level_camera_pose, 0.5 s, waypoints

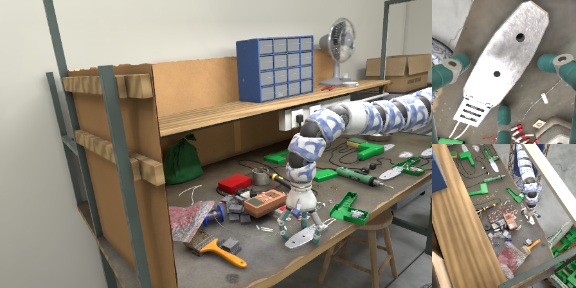R 219 537 811, 0 100 0, -59 0 81, 84, tips 0 -50 147, 43 25 146, -43 25 147. Camera 555, -2 27 96, 100 9 0
R555634453500600500441500581084t500500500i500500500m500500500

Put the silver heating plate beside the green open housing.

R555635453500600500441500581060t500513500i490494500m510494500
